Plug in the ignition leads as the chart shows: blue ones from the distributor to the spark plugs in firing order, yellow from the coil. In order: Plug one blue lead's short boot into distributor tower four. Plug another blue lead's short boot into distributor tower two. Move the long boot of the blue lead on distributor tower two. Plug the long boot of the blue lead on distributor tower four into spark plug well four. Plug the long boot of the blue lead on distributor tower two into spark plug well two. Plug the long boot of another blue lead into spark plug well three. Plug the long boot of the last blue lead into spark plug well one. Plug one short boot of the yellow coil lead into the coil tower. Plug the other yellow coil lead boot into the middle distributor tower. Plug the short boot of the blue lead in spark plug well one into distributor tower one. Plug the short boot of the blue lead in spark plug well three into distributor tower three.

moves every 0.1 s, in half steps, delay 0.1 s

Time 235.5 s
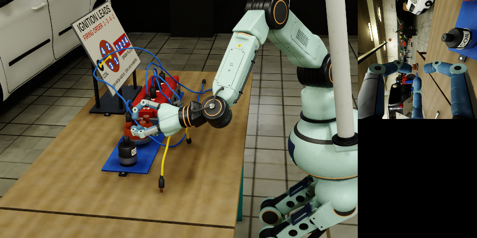C524 R463643565406525525512589457026t500479632i518511633m482511632e562572604

R545492533500544478500
R544496535497544480500
R542500536495544481500
R540502535495544481500
R537504536493544480500
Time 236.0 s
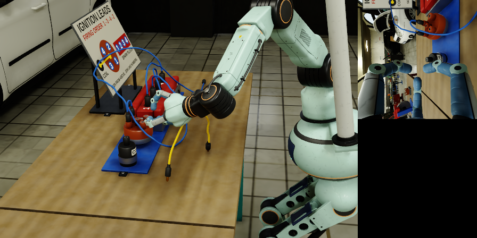C524 R476641575429541558509586450026t500479632i518511633m482511632e564572601

R535504537490544481500
R532506539490544483500
R530510542490546483500
R528514543487544484500
R525516545486544486500
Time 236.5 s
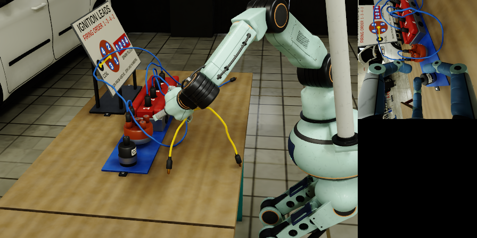C524 R486643586464556575501580440026t500479632i518511633m482511632e561575602

R522518548486544488500
R517522548483544489500
R514526551482542491500
R512530552481542493500
R511536554481542493500
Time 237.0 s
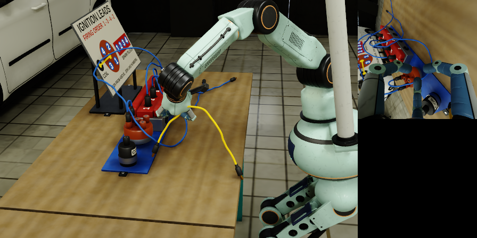C524 R493649599501569572483571432026t500479632i518511633m482511632e554577608

R508544555481544494500
R508552555480542496500
R508564551481538499500
R505568541485534500500
R503564525489522500500
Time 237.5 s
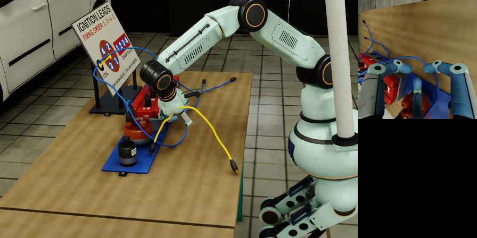C524 R497663613529580553459560432026t500479632i518511633m482511632e548578620

R501550509
R502528501
hold
hold
hold
